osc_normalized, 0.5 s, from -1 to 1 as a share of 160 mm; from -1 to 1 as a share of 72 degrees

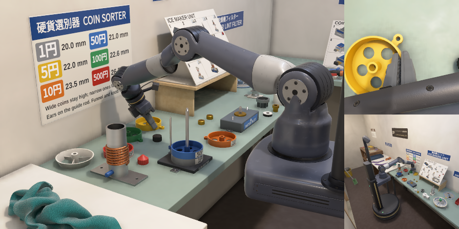R 635 -245 22, -29 -39 -87, -80 60 0, 3. Base. Camera -88 1067 586, 41 -85 -33, -90 -44 -1

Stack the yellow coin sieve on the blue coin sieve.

[-0.013, 0.007, 0.104, 0.004, -0.001, -0.007, 1.00, 0.000, 0.000, 0.000]
